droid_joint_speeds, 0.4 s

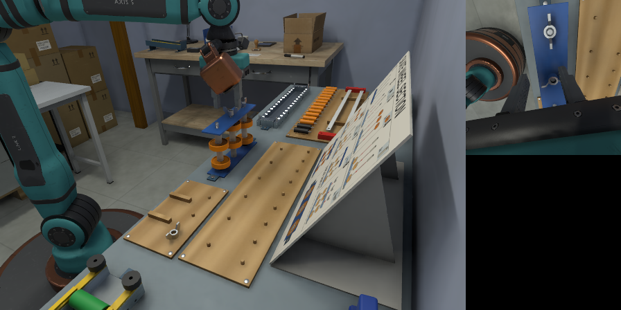R joints -26 -7 103 0 84 110, 530 226 142, 0 0 -100, 100 9 0, 46. Camera 869 -404 397, -41 77 -49, 90 43 -6

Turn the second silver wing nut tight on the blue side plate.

[0.08, -0.11, 0.10, 0.00, 0.01, -0.10, 0.58]
